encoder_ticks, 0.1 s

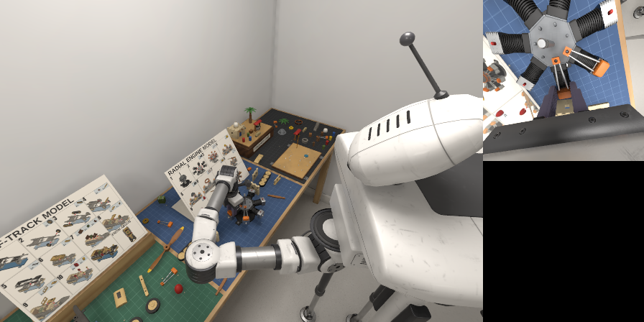R joints -20 97 91 118 85 87 35, 575 -270 101, 1 1 -100, -74 68 0, 25. Torso joints 624. Base. Camera 429 389 965, 10 -75 -65, -99 -11 -3
1822,3147,3082,3391,3013,3035,2442,25,624,0,0,2048

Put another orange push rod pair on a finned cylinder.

1822,3147,3082,3391,3013,3035,2442,36,624,0,0,2048
